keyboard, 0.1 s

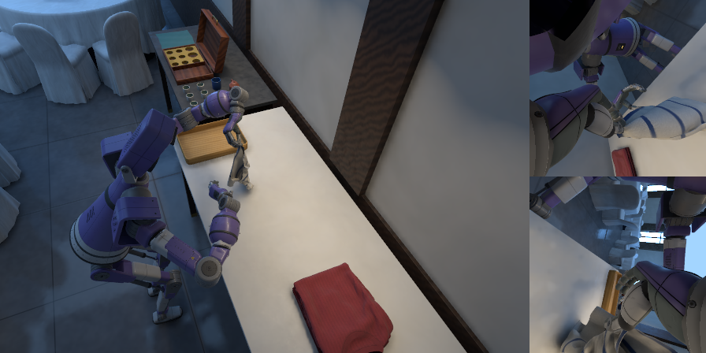R -145 1261 1028, 29 55 78, -94 0 34, 60, tips 15 9 124, 21 84 125, 4 84 125, -13 85 121. L -77 1082 1153, 46 75 -48, 77 -7 63, 0, tips 14 -43 124, 22 -50 125, 9 -54 126, -13 -47 121. Base. Camera 1416, 3 75 66, 100 -4 0

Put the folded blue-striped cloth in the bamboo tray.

R> a4 f2 w5 i1 e2
